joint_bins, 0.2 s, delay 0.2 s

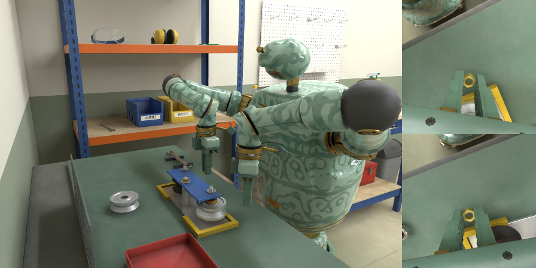R joints 123 33 -101 130 -104 95 -108, 368 -102 72, -1 1 -100, 13 99 0, 16. L joints 133 36 -112 132 132 -86 74, 373 132 69, 0 1 -100, 63 78 1, 16. Torso joints 235. Base. Camera 822 716 446, -45 -85 -26, -88 47 0

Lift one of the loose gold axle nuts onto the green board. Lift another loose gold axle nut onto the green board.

124 128 124 129 123 125 131 1 123 128 126 129 120 130 129 1 128 128 128 128
